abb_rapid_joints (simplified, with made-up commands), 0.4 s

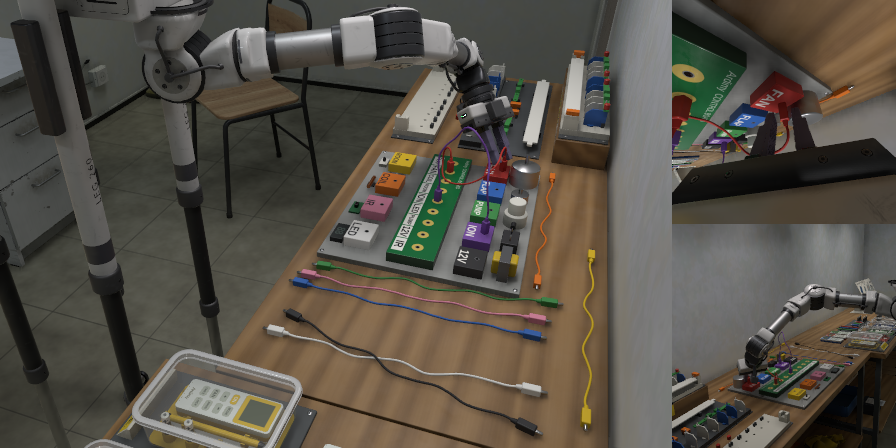R joints -11 100 -117 75 -106 90 -52, 778 336 59, 48 -41 -77, 64 77 -1, 22. Torso joints 642. Base. Camera 799 -908 677, -25 80 -55, 95 30 0
MoveAbsJ [-11.4,99.5,-117.0,75.5,-105.5,90.1,-52.5], v10, fine, tool0;
g_MoveTo 22.0;
Set_torso [642.0];
Set_base [0.0,0.0,0.0];

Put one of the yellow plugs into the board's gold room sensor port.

MoveAbsJ [-10.4,103.0,-111.5,76.9,-99.1,93.8,-51.8], v150, fine, tool0;
